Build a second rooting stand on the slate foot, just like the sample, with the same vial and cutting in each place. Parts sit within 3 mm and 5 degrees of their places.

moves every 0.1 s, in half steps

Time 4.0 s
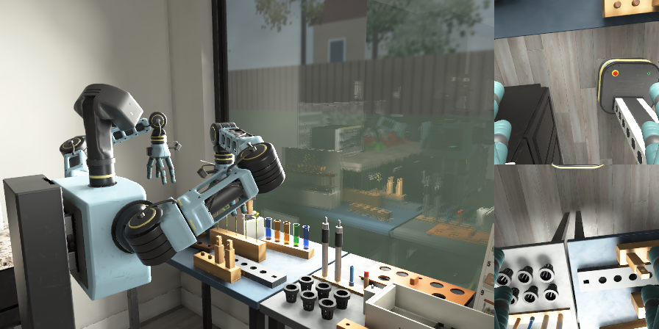C511 R481585535500600500438500578111t519434631i519566631m481566631r481434631e506542464 L414579615500600500562500422112t519566631i519434631m481434631r481566631e347550589

R500500496 L500498496
R500494496 L500494496
R500482496e499484503 L500482496e503482501
R499466498e499468503 L501466497e503466501
R499448498e499452503 L501448497e503448501
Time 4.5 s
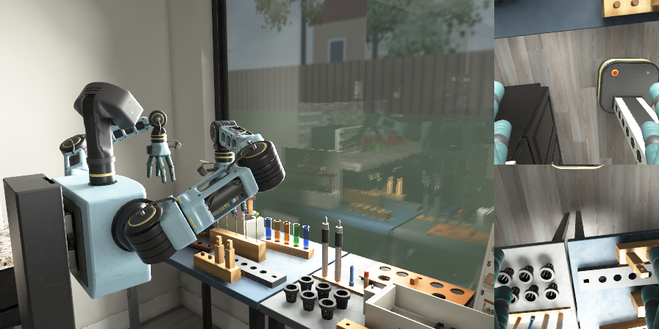C511 R481583535500600500438500578111t519434631i519566631m481566631r481434631e506541464 L414577615500600500562500422112t519566631i519434631m481434631r481566631e347548589

R498434497e498442504 L498434497e504438500
R500432496e497440502 L498430497e504436500
R500436496e498442501 L500434496e503440501
R501440497e499444503 L500438496e503440501
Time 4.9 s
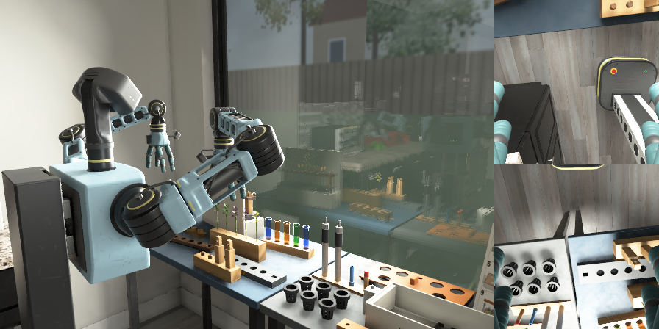C511 R481574535500600500438500578111t519434631i519566631m481566631r481434631e505531464 L414568615500600500562500422112t519566631i519434631m481434631r481566631e348539589

R501442497e499444503 L501442497e503440501
R501444497e501444502 L499444498e500442500
R500444496e500442500 L498442497e500442500
R500448496e501444502 L500446496e500444500
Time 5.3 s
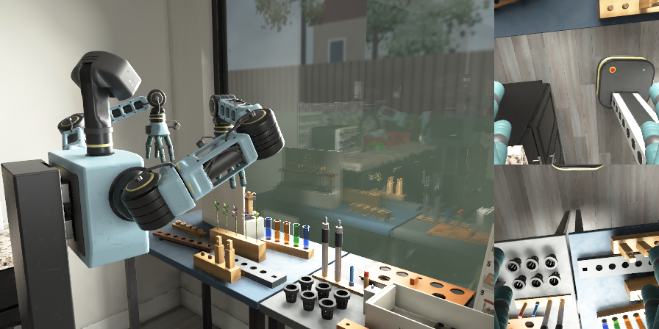C511 R481564536500600500438500578111t519434631i519566631m481566631r481434631e505522464 L414558615500600500562500422112t519566631i519434631m481434631r481566631e348530589

R500458496e503452501 L500458496e498450501
hold
hold
hold
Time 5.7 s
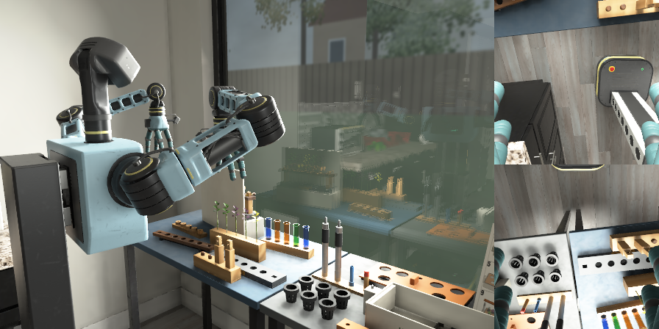C511 R481559535500600500438500578111t519434631i519566631m481566631r481434631e506516464 L414553615500600500562500422112t519566631i519434631m481434631r481566631e347524589

hold
hold
hold
L500496496 B502502500
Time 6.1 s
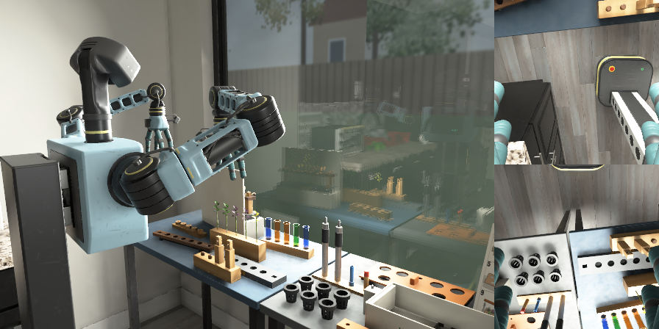C511 R481558535500600500438500578111t519434631i519566631m481566631r481434631e506516464 L414553615500600500562500422112t519566631i519434631m481434631r481566631e347524589

B507507502
B514515504
B522523506
B528530507
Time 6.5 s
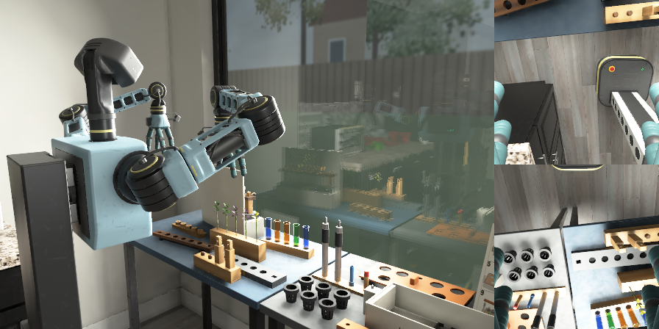C511 R482558545500600500437500578111t519434631i519566631m481566631r481434631e507516473 L414552624500600500563500422112t519566631i519434631m481434631r481566631e347523596

B534536508
B539541510
B543546511
B545549512
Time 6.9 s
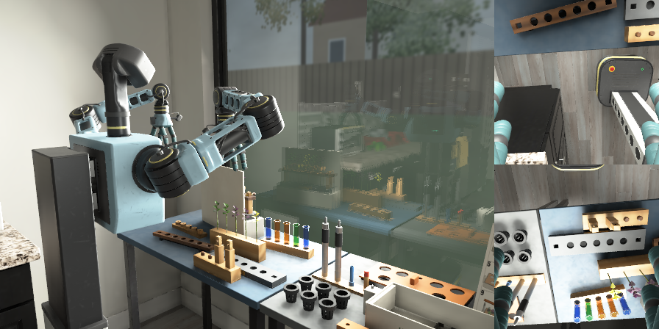C511 R482559569500600500435500576111t519434631i519566631m481566631r481434631e508516499 L412553646500600500565500424112t519566631i519434631m481434631r481566631e345523617

B547551512
B548551512
B548551512
R500498496 B546549512
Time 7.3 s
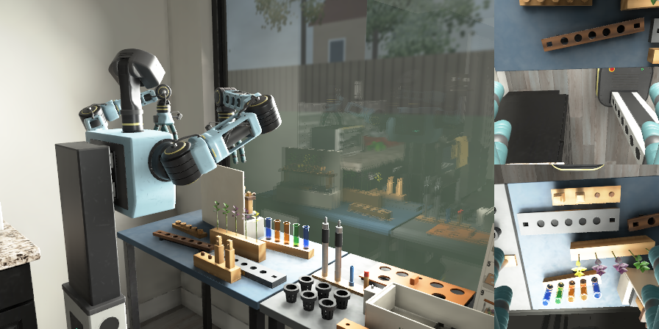C511 R480559606500600500432500573111t519434631i519566631m481566631r481434631e509516532 L407553680500600500568500427112t519566631i519434631m481434631r481566631e342524644

B543546511
B539541510
B534536509
B529530508
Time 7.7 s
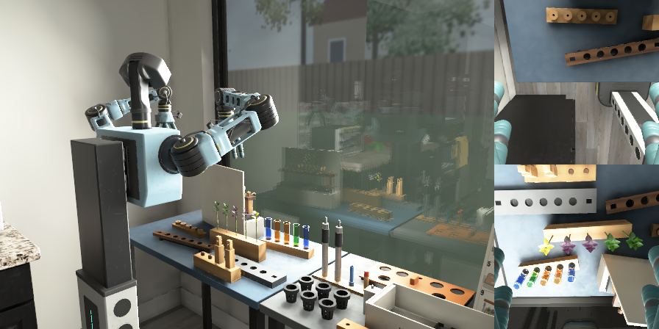C511 R478558631500600500430501571111t519434631i519566631m481566631r481434631e510516559 L403553703500600500570500429112t519566631i519434631m481434631r481566631e339524667

B522524506
B515516504
B508508502
hold
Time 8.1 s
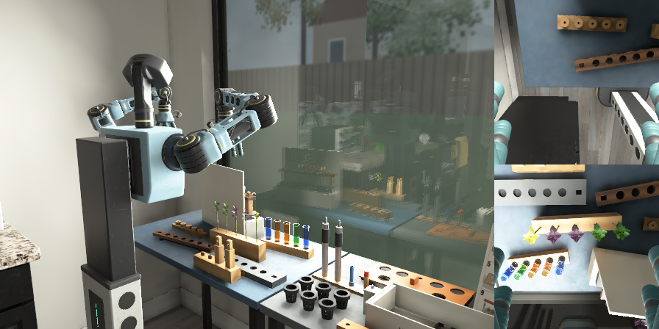C511 R477558640500600499429501571111t519434631i519566631m481566631r481434631e510516570 L401553711500600499571499429112t519566631i519434631m481434631r481566631e337524676

hold
hold
hold
hold
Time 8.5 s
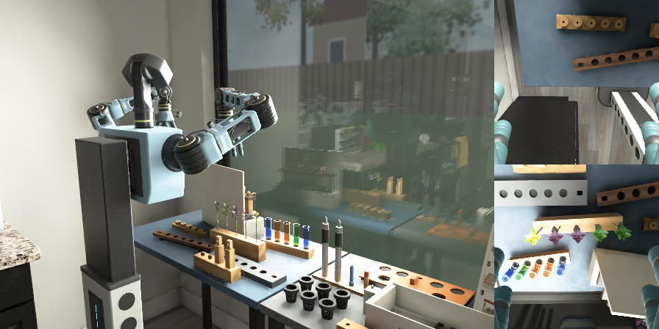C511 R477558639500600500429500571111t519434631i519566631m481566631r481434631e510516571 L401552710500600500571500429112t519566631i519434631m481434631r481566631e338523676

R498502494501510497500t500507500i500493500m500493500r500507500
R500506481500520493500t500512500i500488500m500488500r500512500
R500522462501532490500t500511500i500489500m500489500r500511500
R501542452500540488500t500511499i500489499m500489499r500511499
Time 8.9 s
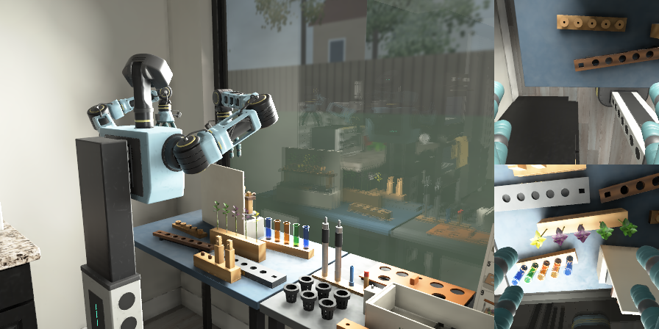C511 R477560636504600500438502578092t519446631i519555632m481555632r481445632e510515569 L401553710500600500571500429112t519566631i519434631m481434631r481566631e338523676

R499560446500544488500t500511500i500489500m500489500r500511500
R501568445499544487500t500511500i500489500m500489500r500511500
R501570445499544487500t500512500i500488500m500488500r500512500e512502478
R500570443500544486500t500512500i500489500m500489500r500511500e509500480
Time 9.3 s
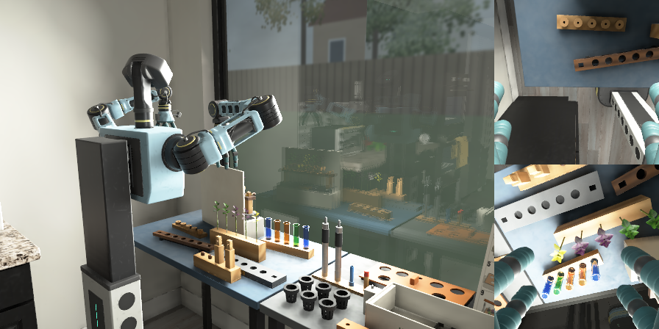C511 R477571628511599498459506591065t519461631i519542631m481542631r481458631e513516565 L401553710500600500571500429112t519566631i519434631m481434631r481566631e338523676

R499570442500546486500t500512500i500489500m500489500r500511500e506500484
R499570442500546486500t500505500i500488500m500488500r500512500
R500568443499546487500t500505500i500495500m500495500r500505500
R500570443499546487500t500504500i500495500m500495500r500505500
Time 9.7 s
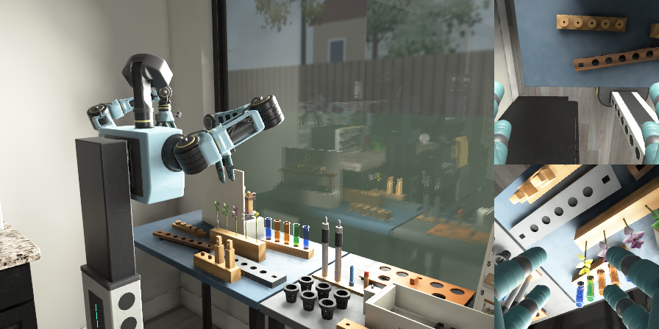C511 R477581621517598495481508598046t519469631i519531631m481531631r481469631e514516563 L401553710500600500571500429112t519566631i519434631m481434631r481566631e338524676

R500570443499544487500t500504499i500495499m500495499r500505499
R498570444500544486500t500509498i500486497m500486497r500514497
R500568443500544486500t500501500i500498500m500498500r500502500
R500568443500546486500t500498501e500508512
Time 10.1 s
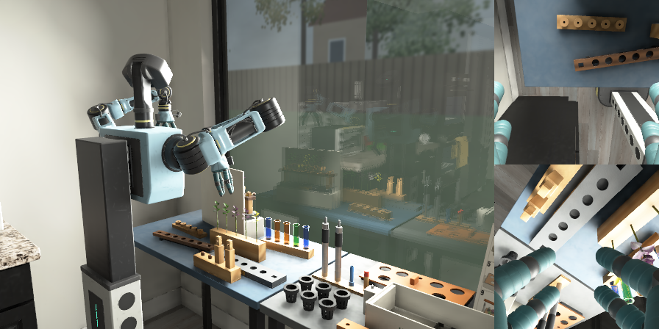C511 R477594611524596489509509599032t519475630i519524630m481524630r481476630e514518563 L401553710500600500571500429112t519566631i519434631m481434631r481566631e338524676

R500570443500546488500i500505501m500505501r500495501e500510512
R500570443499546487500
R499570446500546486500
R501570445500546486500
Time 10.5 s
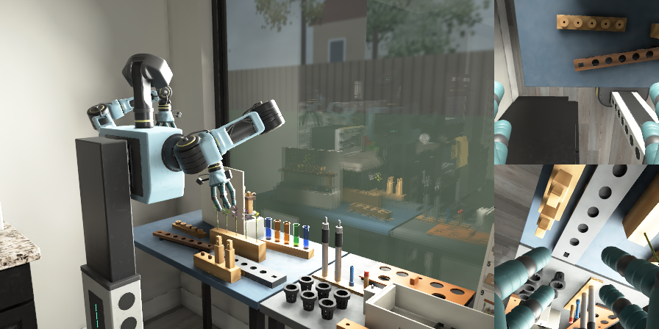C511 R477605602528594482535507594039t519472631i519528631m481528631r481472631e514520566 L401553710500600500571500429112t519566631i519434631m481434631r481566631e338523676

R501570445500544486500
R500570443501544487500
R500570443500544486500
R499568446501544487500
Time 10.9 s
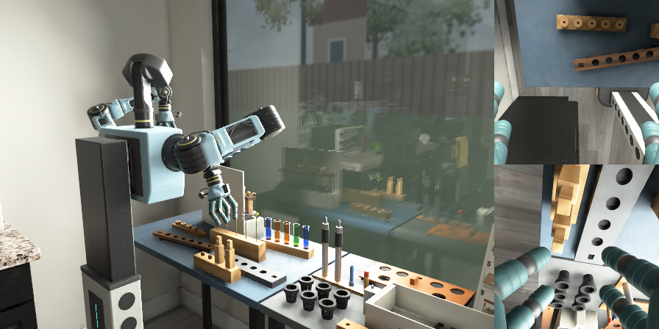C511 R478616594530592475557504582039t519472631i519528631m481528631r481472631e515525569 L401553710500600500571500429112t519566631i519434631m481434631r481566631e338523676

R498562456500540488500
R500552469501532490500
R500534481500520493500
hold
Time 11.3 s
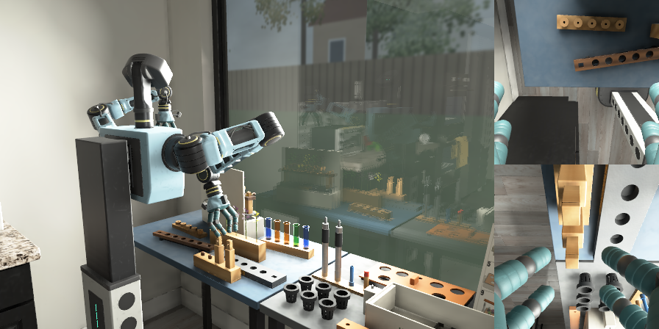C511 R478624589530591470570500571039t519472631i519528631m481528631r481472631e514531573 L401553710500600500571500429112t519566631i519434631m481434631r481566631e338523676

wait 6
R500500496
hold
hold
hold
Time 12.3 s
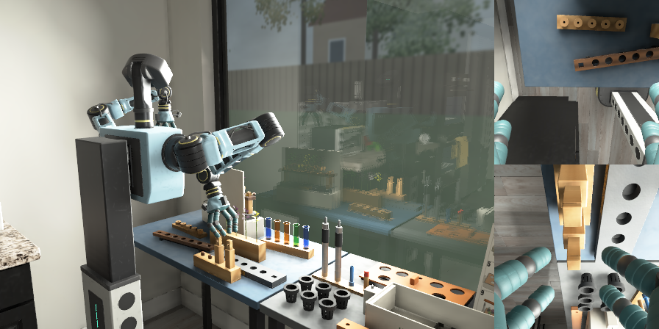C511 R478625589530591470570500571039t519472631i519528631m481528631r481472631e514531573 L401553710500600500571500429112t519566631i519434631m481434631r481566631e338523676

R498514494
R497530492
R497550492e494528520
R498562494e493536523
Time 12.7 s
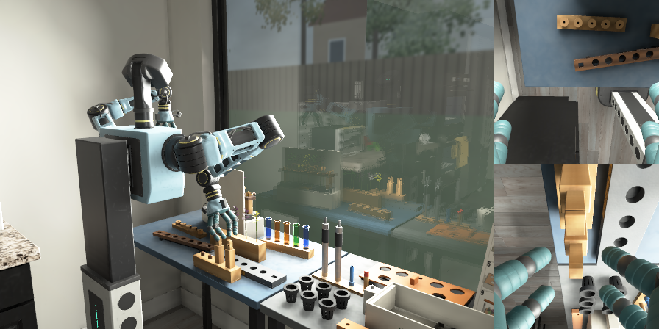C511 R477629588530590470571500571039t519472631i519528631m481528631r481472631e514534574 L401553710500600500571500429112t519566631i519434631m481434631r481566631e338523676

R498570497e489542528
R499572498e494550520
R499566498e501556509
R501554497e506556498
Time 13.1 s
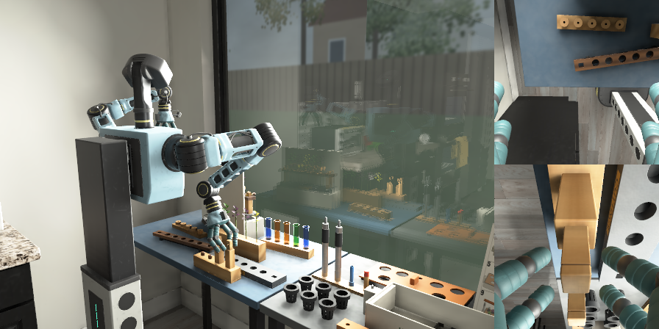C511 R477640588530590470571500571039t519472631i519528631m481528631r481472631e513541578 L401553710500600500571500429112t519566631i519434631m481434631r481566631e338524676

R500534496e506542494
hold
hold
Rt500507500i500494500m500494500r500506500
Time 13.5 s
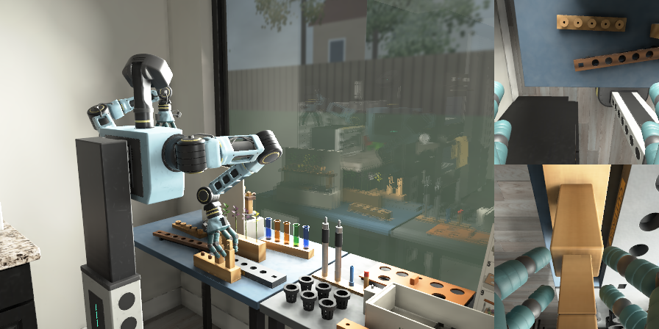C511 R477644588530590470570500571039t519472631i519528631m481528631r481472631e513546577 L401553710500600500571500429112t519566631i519434631m481434631r481566631e338524676

Rt500502500i500497500m500497500r500503500
R501500497t500506498i500492498m500492498r500508498
Rt500506500i500495500m500495500r500505500
Rt500505500
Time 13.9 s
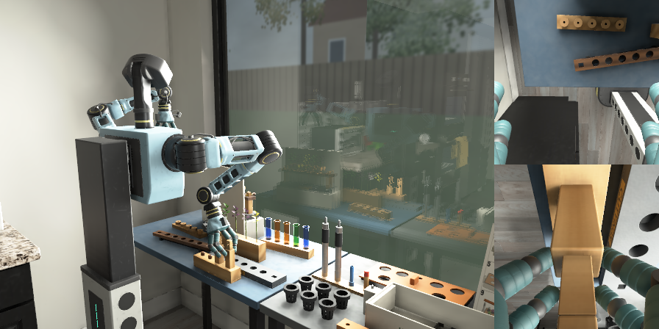C511 R477644588530591470570500571026t519479630i519521630m481521630r481479630e514547577 L401553710500600500571500429112t519566631i519434631m481434631r481566631e338524676

Rt500503501i500497501m500497501r500503501
Rt500501500i500499500m500499500r500501500
Rt500503498i500495498m500494498r500506498
Rt500506497i500490496m500489496r500510496
Rt500507498i500489497m500488496r500512496
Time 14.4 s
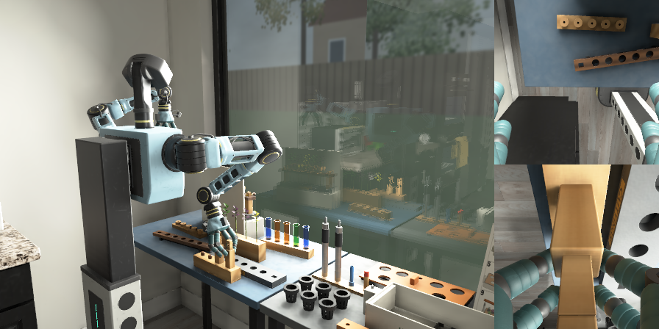C511 R477644588530591470570500571015t519484629i519515629m481519631r481481631e514547577 L401553710500600500571500429112t519566631i519434631m481434631r481566631e338524676

Rt500504499i500493498
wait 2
Ri500501500m500490497r500510497
hold
Rt500499500r500509497
hold
Rr500510497
Rt500501500i500499499m500489496r500511496
R501488497
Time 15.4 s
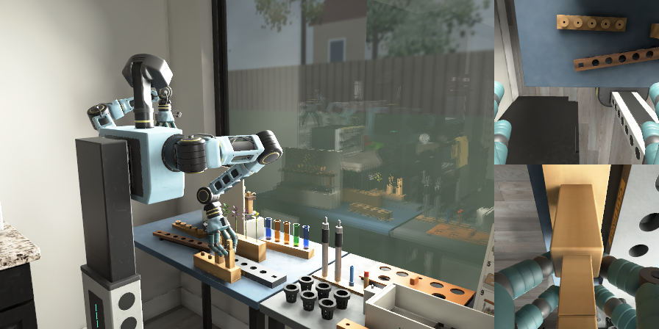C511 R477644588530591470570500571006t519487628i519510627m481519630r481481630e514547577 L401553710500600500571500429112t519566631i519434631m481434631r481566631e338524676

R501466497
R511452495
R531452490
R563464484e542484421
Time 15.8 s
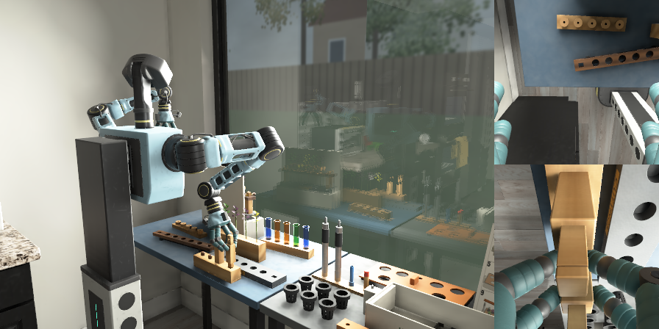C511 R479638588530591470570500571004t519488628i519509627m481519630r481481630e515542574 L401553710500600500571500429112t519566631i519434631m481434631r481566631e338524676

R597478477i500500501e555502385
R623486470500502500500e556522353
R637492465e546532341
R637498463t500499500m500490497r500510497e529538347 Le503496501
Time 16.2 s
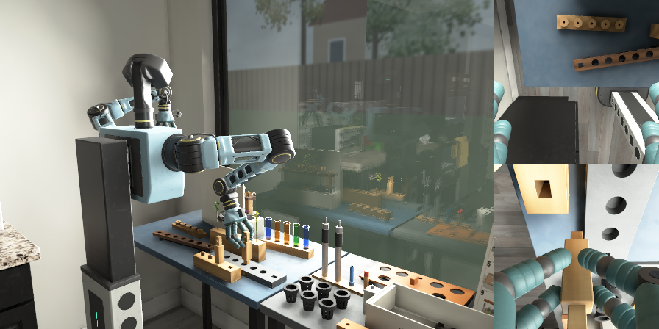C511 R493635585529591470571500571004t519488628i519509627m481519630r481481630e524544554 L401553710500600500571500429112t519566631i519434631m481434631r481566631e338523676

R633508463i500501500e513540367
R613526469m500491497r500509497e503538404
R582546476e498534449
R548550486i500499500m500489497r500510497e498528482
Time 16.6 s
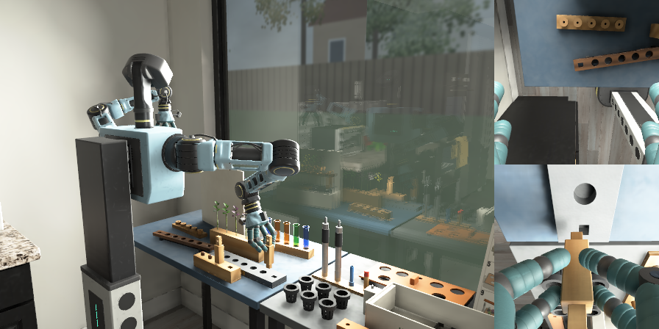C511 R514638580529591470571501570006t519488628i519510628m481519630r481481630e525550536 L401552710500600500571500429112t519566631i519434631m481434631r481566631e338523676

R523538492t500501500r500511497
Rm500489496r500511496
R501506497
Ri500501500m500490496r500510496
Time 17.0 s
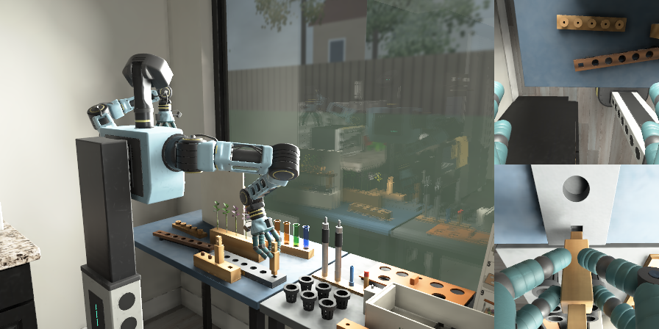C511 R517643579530591470571500570004t519488628i519509628m481519631r481481630e525552536 L401553710500600500571500429112t519566631i519434631m481434631r481566631e338523676

Rt500499500m500491497r500509497
Ri500502500
Rt500498500m500492497r500508497
R499504498t500500501i500500499m500490497r500510497
R499508498499498498500t500501500i500499500r500511497
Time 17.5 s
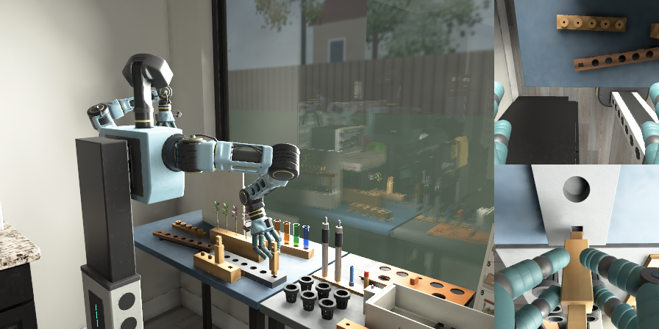C511 R517643579530591470571500571007t519487629i519510627m481519630r481481630e525552536 L401553710500600500571500429112t519566631i519434631m481434631r481566631e338523676

R499516498m500489497
R499522498i500499500m500489496r500511496
R499532498500500500500
R499536498t500499500i500501500m500490497r500510497
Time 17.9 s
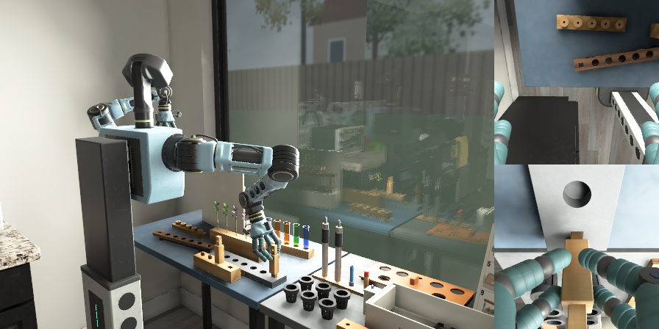C511 R517647579530590470570500571005t519488629i519509627m481519630r481481630e525554538 L401553710500600500571500429112t519566631i519434631m481434631r481566631e338523676

R499528498r500509497
Rm500491497
Rt500501500i500499500m500489496r500510496
Rr500511496
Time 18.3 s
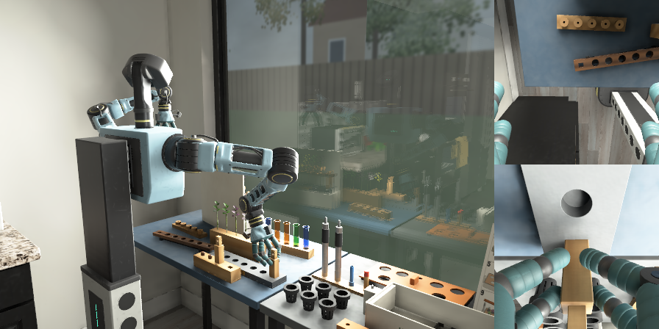C511 R517650579531590470570500571006t519487629i519510627m481519630r481481630e525556539 L401553710500600500571500429112t519566631i519434631m481434631r481566631e338523676

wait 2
Rt500499500i500501500m500491497r500509497
Rt500494501i500507502m500496499r500503499
Rt500490502i500513503m500503500r500497500
Rt500489502i500514503m500505501r500495501
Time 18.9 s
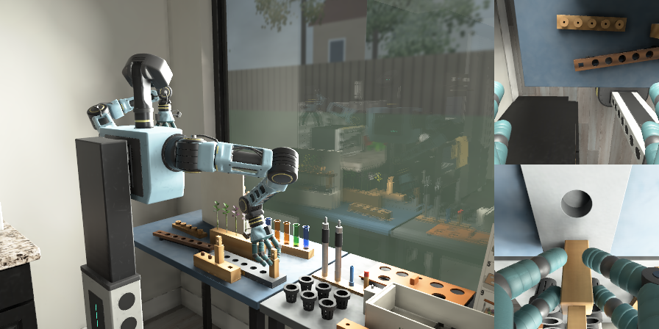C511 R517650579531590470570500571011t519485629i519512628m481519630r481481630e525556539 L401553710500600500571500429112t519566631i519434631m481434631r481566631e338523676

Rm500505501r500495501
Ri500505501
R501488497r500498500 L504500488500496500500t500488500i500512500m500512500r500488500
R501466497 L513502473497488499500e505502504
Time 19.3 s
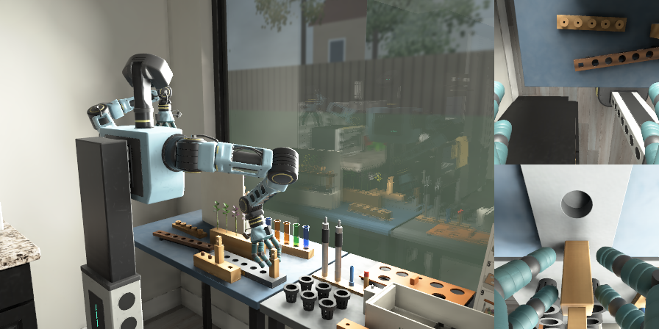C511 R517650579530590470570500571031t519476631i519524631m481524631r481476631e525556539 L401553710500600500571500430111t519563632i519436631m481436631r481564631e338523676

R499446498t500501500i500499500m500497499r500502499 L528516447496476500500t500489500i500511500m500511500r500489500e506514510
R499434498t500504499i500493498m500492498r500508498 L544538420493466500500t500489499i500510499m500510499r500490499e507526515
R499432498502492499500t500504500i500496500m500496500r500504500 L556558398493460500500t500489500i500511500m500511500r500489500e512532519
R500436500503480498500i500496499m500496499r500503499 L561570388493456500500t500489500i500511500m500511500r500489500e513526518
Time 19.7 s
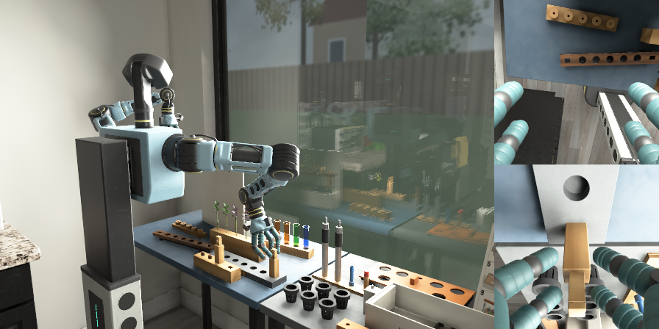C511 R517641579531591471570500572024t519479630i519520630m481519630r481480630e525551535 L407557700500600497581499441080t519547631i519451631m481451631r481549631e339526678

R500440504506468498500i500500501m500500501r500500501 L565574383492454498500t500488500i500512500m500512500r500488500e519512514
R501444513508458497500t500501500i500497500m500497500r500503500 L566576380492452498500t500488500i500511500m500511500r500489500e525496513
R501448523510454496500t500499500i500502501m500501501r500498501 L566578380489452498500t500488500i500511500m500511500r500489500e534484512
R503452534511452495500t500503499i500496499m500496499r500503499 L565578378489452498500t500495500i500511500m500511500r500489500
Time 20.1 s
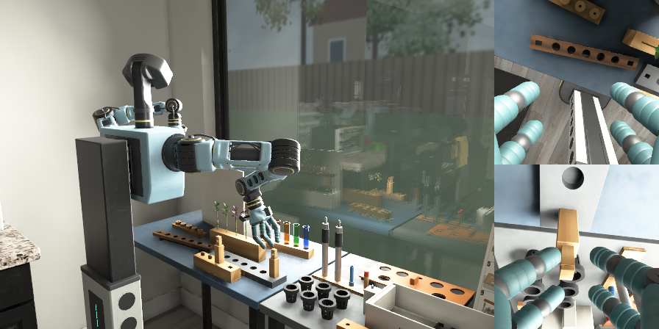C511 R517633581536591479557496582022t519480631i519518630m481518631r481481630e525547529 L417568684501600495592497461056t519534631i519462631m481462631r481538631e342527680

R505458544511450495500t500500501i500501501m500502501r500499501 L565578378489454498500t500495500i500505500m500505500r500495500
R505464553511450495500t500500501 L566576380489454498500i500505500m500505500r500495500
R504468559512450497500 L566576380489454498500t500494499i500507499m500507499r500493499
R505470561512450497500i500501500m500501500 L566578380491452496500t500499500i500501500m500501500r500499500e595460511
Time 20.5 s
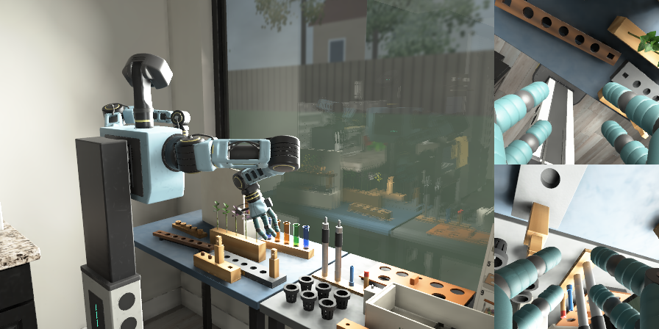C511 R518626589541591495533490594022t519480631i519519631m481519631r481481631e525544528 L428580666502600490599496485042t519528631i519470631m481470631r481530631e353522683

R505470561512450497500 L566578380491452496500t500501500i500501500m500501500r500499500e608458505
R506468562512450497500 L565578378491452496500i500499500m500499500r500501500
R505470561514450496500e497480499 L565576378489454498500
R506468562514452496500e498484497 L565576378489454498500
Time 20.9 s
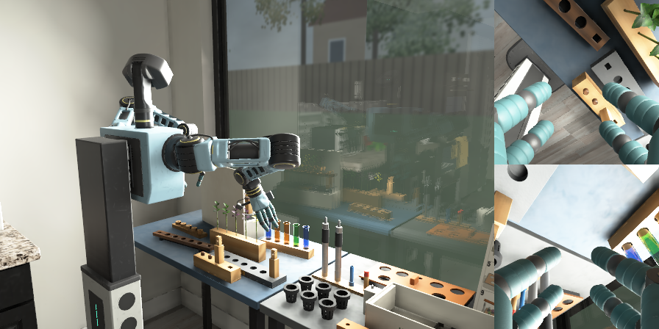C511 R519621600541590515502483598023t519480631i519519631m481519631r481480631e524542527 L440594645506599487599496515040t519528631i519472631m481472631r481528631e372515683

R506470562514450496500e497488495 L566576380489454498500
R506470562512450497500e498488497 L566578380491452496500
R506470562512450497500e498490497 L566578380491452496500
R506468562512450497500 L565578378491454496500
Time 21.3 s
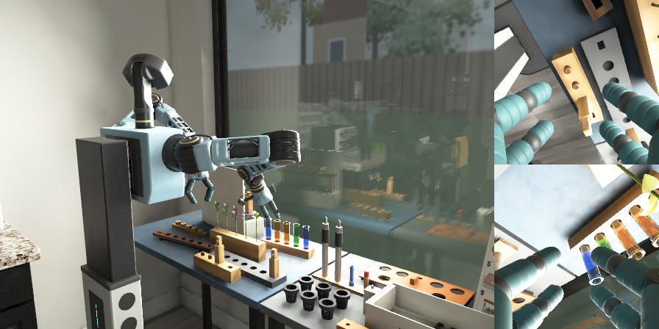C511 R521616611537588531476477594023t519480631i519519631m481519631r481480631e524540527 L451606626510598485592497540040t519528631i519472631m481472631r481528631e397513677

R506470562514450496500 L565578378491454496500
R507468564514450496500 L563576379491454496500
R506468565514450496500 L558574390491456496500
R506468565512452497500 L548570408491460496500
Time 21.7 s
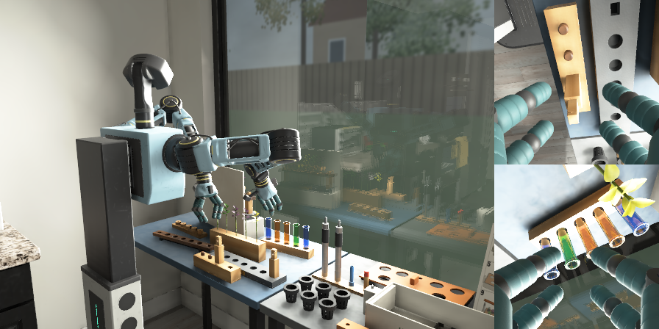C511 R522612620529585544454472584023t519480631i519519631m481519631r481480631e524539527 L461617610513598484581498559040t519528631i519472631m481472631r481528631e419517664

R506468565512452497500 L534556434492470495500
R506468565514450496500
R506468565514450496500e501484521
R506470565514450496500
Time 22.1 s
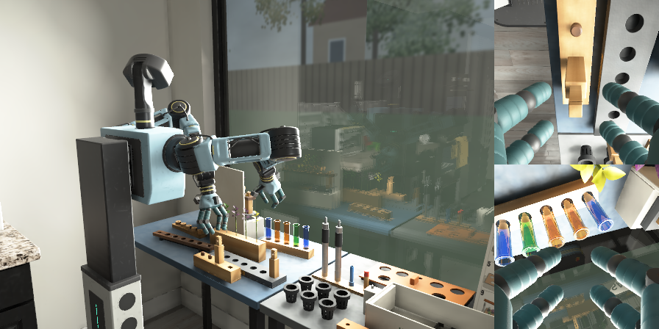C511 R523607630517581556432468567023t519480631i519519631m481519631r481480631e524537529 L466626599517597483571500571040t519528631i519472631m481472631r481528631e427521656

R506470565513450494500
R508470566514452496500
R508468566514452496500 L499500498
R508468566514452496500
